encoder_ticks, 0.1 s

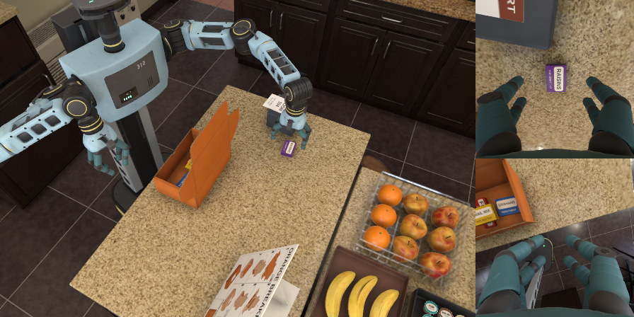R joints 117 76 -81 135 -72 103 -28, 348 -251 1058, 24 -1 -97, 0 -100 0, 30, tips 19 -23 131, 19 23 131, -19 22 131, -19 -23 131. L joints 106 29 -112 54 -70 87 41, 610 260 939, -1 0 -100, 94 33 -1, 92, tips 19 54 131, 19 -54 131, -19 -55 131, -19 55 131. Torso joints 624. Base. Camera 1028 -439 1883, -42 43 -80, 73 68 -1
3385,2913,1127,3589,1228,3221,1728,30,19,-23,131,19,23,131,-19,22,131,-19,-23,131,3249,2379,773,2658,1247,3040,2513,92,19,54,131,19,-54,131,-19,-55,131,-19,55,131,624,0,0,2048

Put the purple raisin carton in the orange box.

3385,2914,1126,3589,1229,3221,1727,30,19,-23,131,19,23,131,-19,23,131,-19,-23,131,3241,2382,770,2664,1240,3021,2521,92,19,54,131,19,-54,131,-19,-54,132,-19,54,131,624,0,0,2048
